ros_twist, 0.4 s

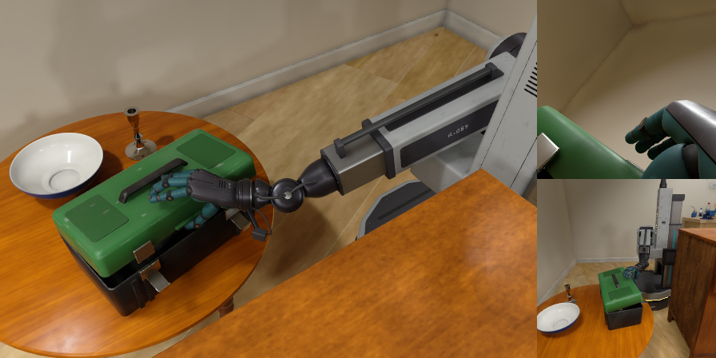R 271 726 199, 42 69 -58, 35 47 81, 86, tips 15 -3 122, 21 97 121, 4 98 123, -12 99 119, -28 97 101. Camera -362 917 937, 58 -39 -71, -55 -84 1

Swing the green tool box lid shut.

twist: {linear: {x: -0.012, y: 0.001, z: -0.027}, angular: {x: -0.03, y: -0.10, z: 0.01}}
gripper: {position: 0.085}
thumb: {thumb_x: 0.000, thumb_y: 0.000, thumb_z: 0.000}
index: {index_x: 0.000, index_y: 0.000, index_z: 0.000}
middle: {middle_x: 0.000, middle_y: 0.000, middle_z: 0.000}
ring: {ring_x: 0.000, ring_y: 0.000, ring_z: 0.000}
little: {little_x: 0.000, little_y: 0.000, little_z: 0.000}
